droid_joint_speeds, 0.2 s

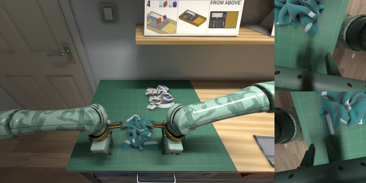R joints 98 34 -118 125 93 -71 24, 350 -109 868, -1 11 -99, 100 -1 -1, 30. L joints 72 40 -89 125 96 -98 24, 348 113 867, -1 -11 -99, -100 1 1, 30. Torso joints 327. Base. Head 0 43. Camera 153 1 1368, 73 0 -68, 0 -100 0

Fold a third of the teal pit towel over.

[-0.09, -0.36, -0.02, -0.43, 0.11, -0.07, 0.00, 0.72, 0.03, -0.51, -0.12, -0.52, 0.01, -0.12, 0.09, 0.73, 0.000, 0.000, -0.002, 0.00, 0.00, 0.00]
